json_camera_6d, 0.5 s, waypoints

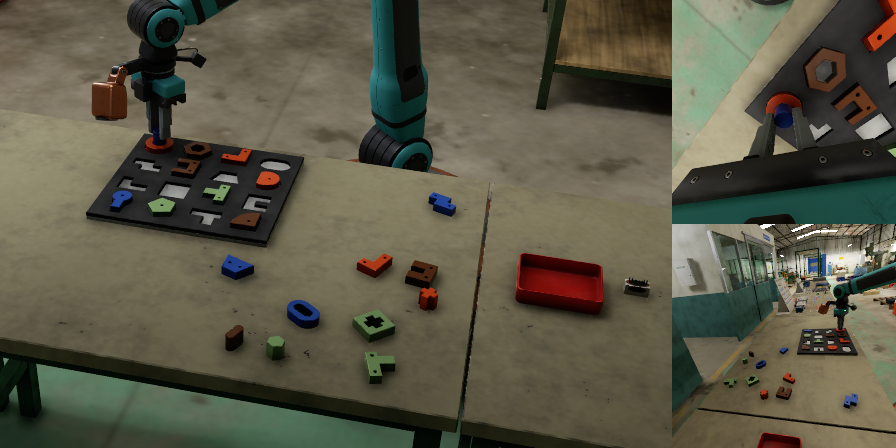R -343 -184 2040, -6 83 55, 71 42 -56, 24. Camera 1040, 6 -83 -55
{"arm": {"position": [-0.343, -0.184, 2.040], "rotation": [0.703, -0.352, 0.618, 0.709, 0.423, -0.565], "gripper": 0.024}}

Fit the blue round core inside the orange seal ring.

{"arm": {"position": [-0.345, -0.180, 2.041], "rotation": [0.703, -0.351, 0.619, 0.709, 0.423, -0.565], "gripper": 0.000}}
